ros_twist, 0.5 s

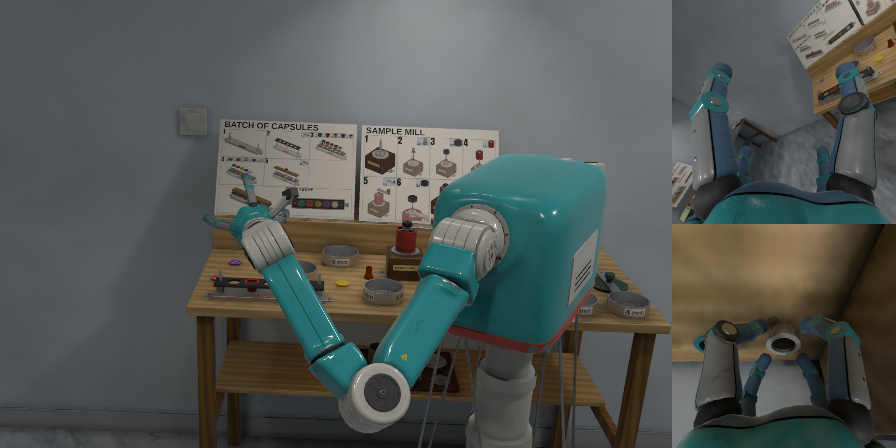R 262 -813 29, 15 -22 -96, 95 -23 20, 48, tips 0 -31 123, 31 0 123, 0 31 124, -31 0 123. L 416 376 385, 72 -69 -7, -69 -72 2, 126, tips 0 73 123, 73 0 123, 0 -73 123, -73 0 123. Base. Camera -414 1485 844, 47 -82 -32, -86 -51 4

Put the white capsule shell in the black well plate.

right_twist: {linear: {x: 0.001, y: 0.002, z: -0.002}, angular: {x: 0.00, y: 0.00, z: 0.00}}
right_gripper: {position: 0.048}
right_thumb: {thumb_x: 0.000, thumb_y: 0.000, thumb_z: 0.000}
right_index: {index_x: 0.000, index_y: 0.000, index_z: 0.000}
right_middle: {middle_x: 0.000, middle_y: 0.000, middle_z: 0.000}
right_ring: {ring_x: 0.000, ring_y: 0.000, ring_z: 0.000}
left_twist: {linear: {x: 0.000, y: 0.000, z: 0.000}, angular: {x: 0.00, y: 0.00, z: 0.00}}
left_gripper: {position: 0.126}
left_thumb: {thumb_x: 0.000, thumb_y: 0.000, thumb_z: 0.000}
left_index: {index_x: 0.000, index_y: 0.000, index_z: 0.000}
left_middle: {middle_x: 0.000, middle_y: 0.000, middle_z: 0.000}
left_ring: {ring_x: 0.000, ring_y: 0.000, ring_z: 0.000}
cmd_vel: {linear: {x: 0.000, y: 0.000}, angular: {z: 0.000}}
